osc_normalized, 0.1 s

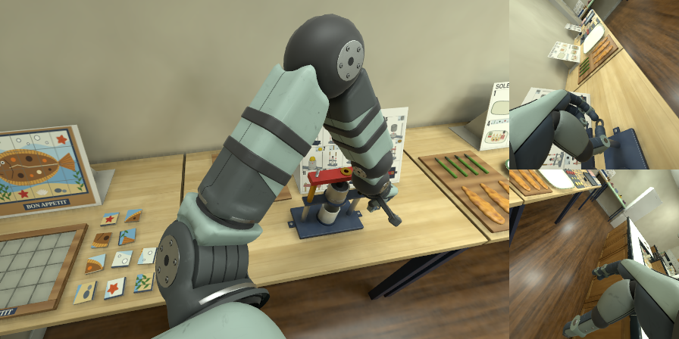R 444 -221 1182, 0 0 -100, 91 -42 0, 81, tips 13 -8 103, 20 86 105, 5 88 106, -9 34 55. L 541 247 1035, 6 1 -100, -99 -10 -6, 5, tips 15 -25 91, 16 -48 92, 6 -37 56, -8 -35 50. Base. Head 65 46. Camera 88 73 1552, 29 63 -72, 91 -42 0

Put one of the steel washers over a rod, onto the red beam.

[0.000, 0.000, 0.000, 0.000, 0.000, 0.000, -1.00, 0.000, 0.000, 0.000, 0.000, 0.000, 0.000, 0.000, 0.000, 0.000, 0.000, 0.000, 0.000, 0.019, 0.041, 0.136, 0.004, 0.005, -0.064, 1.00, 0.000, 0.000, 0.000, 0.000, 0.000, 0.000, 0.000, 0.000, 0.000, 0.000, 0.000, 0.000, 0.000, 0.000, 0.000, 0.000, 0.000]
